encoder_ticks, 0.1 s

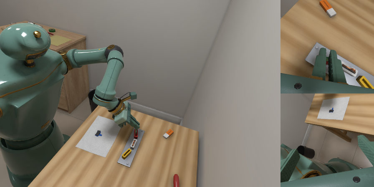R joints 50 81 53 133 -76 117 8, 310 -275 266, 43 65 -63, 51 -75 -42, 110. L joints 135 9 -105 91 -144 104 70, 681 39 73, 64 23 -73, 34 -94 0, 7. Torso joints 91. Camera 791 -443 626, -19 78 -60, 94 32 12
2616,2969,2650,3561,1183,3384,2135,110,3581,2149,852,3079,407,3236,2843,7,91

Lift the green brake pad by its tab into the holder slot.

2617,2970,2651,3560,1184,3384,2135,110,3580,2150,850,3079,410,3235,2845,0,90
